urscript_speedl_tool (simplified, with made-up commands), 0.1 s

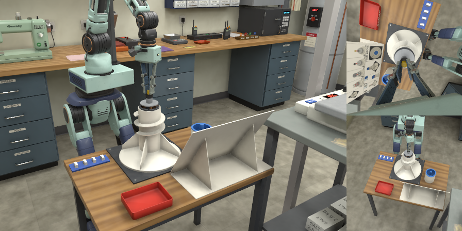R -99 410 1215, 0 100 0, -88 0 48, 16. Base. Camera 737, 1 40 92, 100 -1 0

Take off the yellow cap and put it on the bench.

speedl(in_tool([0.000, -0.001, -0.041, 0.00, 0.00, 0.00]), a=5)
rq_move(255)
set_base([0.000, 0.000, 0.00])
